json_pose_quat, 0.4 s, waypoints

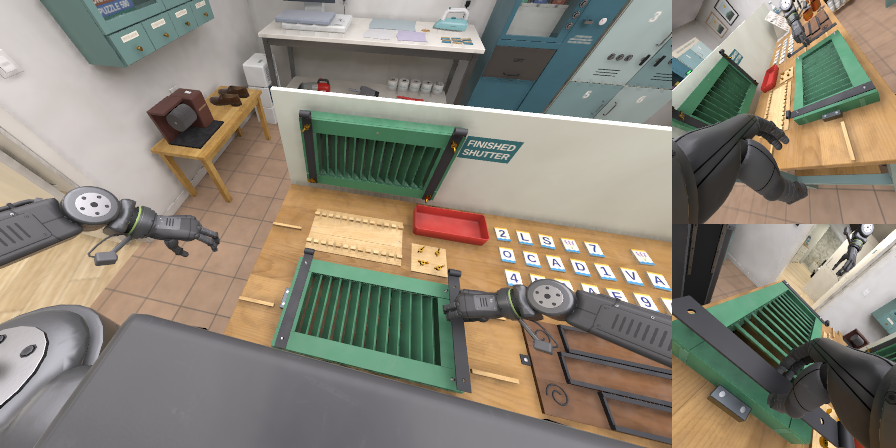R 321 -257 86, 0 1 -100, -2 100 1, 24, tips 13 22 104, 20 59 105, 5 59 105, -8 35 47, -18 35 43. L 303 395 211, 0 0 -100, -51 86 0, 53, tips 13 -6 104, 20 -72 105, 6 -72 105, -8 -34 55, -18 -33 50. Base. Camera 123 17 688, 56 13 -82, 22 -98 0
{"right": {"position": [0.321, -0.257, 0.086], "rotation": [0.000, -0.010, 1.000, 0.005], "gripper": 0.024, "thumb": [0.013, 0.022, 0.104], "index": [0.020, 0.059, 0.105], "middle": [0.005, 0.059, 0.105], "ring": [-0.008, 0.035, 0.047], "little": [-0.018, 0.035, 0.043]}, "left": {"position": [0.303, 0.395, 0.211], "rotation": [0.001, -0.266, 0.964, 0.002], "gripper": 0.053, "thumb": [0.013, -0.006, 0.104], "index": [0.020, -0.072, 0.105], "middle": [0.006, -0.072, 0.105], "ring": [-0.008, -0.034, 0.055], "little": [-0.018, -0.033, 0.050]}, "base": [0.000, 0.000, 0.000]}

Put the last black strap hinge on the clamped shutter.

{"right": {"position": [0.320, -0.251, 0.072], "rotation": [0.000, -0.009, 1.000, 0.007], "gripper": 0.010, "thumb": [0.015, 0.046, 0.095], "index": [0.018, 0.046, 0.101], "middle": [0.004, 0.047, 0.100], "ring": [-0.009, 0.035, 0.047]}, "left": {"position": [0.303, 0.394, 0.212], "rotation": [0.001, -0.267, 0.964, 0.001], "gripper": 0.054, "little": [-0.017, -0.033, 0.049]}}
